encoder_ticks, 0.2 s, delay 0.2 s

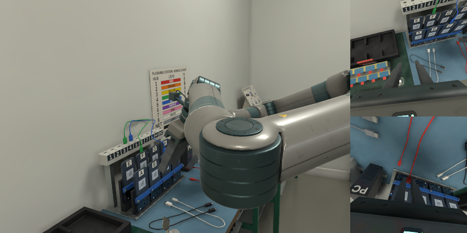R joints 64 26 -77 101 -142 78 60, 716 -64 100, 55 11 -83, -22 97 -2, 16. L joints 80 60 -74 126 -116 83 -121, 611 296 260, 50 -5 -86, -10 -100 0, 46. Torso joints 703. Base. Camera 221 917 566, 49 -85 -21, -87 -49 -5
2775,2349,1174,3196,427,2930,2725,16,2959,2735,1204,3483,731,2991,674,46,703,0,0,2048

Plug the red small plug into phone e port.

2892,2367,1159,3125,818,2892,2172,0,2959,2735,1204,3483,731,2991,674,46,703,0,0,2048
